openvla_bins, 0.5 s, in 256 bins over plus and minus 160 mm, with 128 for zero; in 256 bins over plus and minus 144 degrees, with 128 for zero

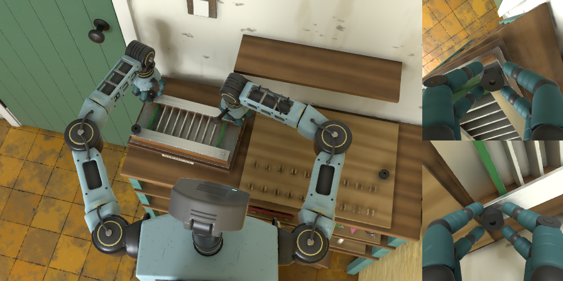R 79 -84 1497, 6 28 96, -73 -65 24, 22, tips 18 -19 131, 19 20 131, -19 20 131, -19 -20 131. L -201 -159 1543, 3 43 90, 70 -65 28, 23, tips 19 20 131, 19 -20 131, -19 -20 131, -19 20 131. Base. Camera 1409, -3 -43 -90

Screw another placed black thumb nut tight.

128 128 128 125 116 88 23 128 134 128 128 123 128 128 122 128 128 133 128 128 128 128 127 110 90 23 128 122 128 128 133 128 128 133 128 128 124 128 128 128 128
